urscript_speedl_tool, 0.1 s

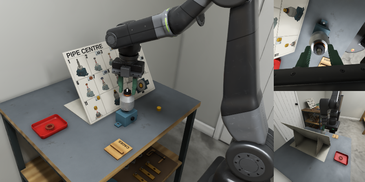R -12 448 755, 0 100 0, 97 0 -26, 40. Base. Camera 598, 3 51 86, 100 -5 0

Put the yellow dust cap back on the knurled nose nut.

speedl(in_tool([0.001, 0.000, -0.065, 0.00, 0.00, 0.00]), a=5)
rq_move(162)
set_base([0.000, 0.000, 0.00])
